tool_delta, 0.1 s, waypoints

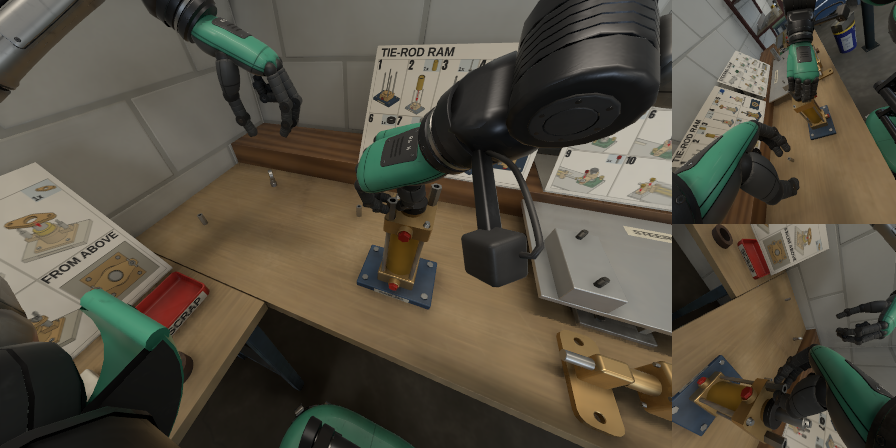R 68 214 252, 25 86 45, -92 8 37, 7, tips 16 36 124, 24 58 125, 6 58 125, -10 41 64, -21 39 58. L -118 135 362, 1 100 0, -100 1 6, 40, tips 15 -20 125, 23 -74 125, 6 -75 126, -10 -41 66, -22 -39 60. Base. Head 24 36. Camera 1258, -5 71 71, 100 7 0

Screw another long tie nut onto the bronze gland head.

R499502500540506568493t503530485i497484493m499483490r500500496l501501498 L499500501500500498501t500500500i500500501r500500500l500499500 B500500500 E500496
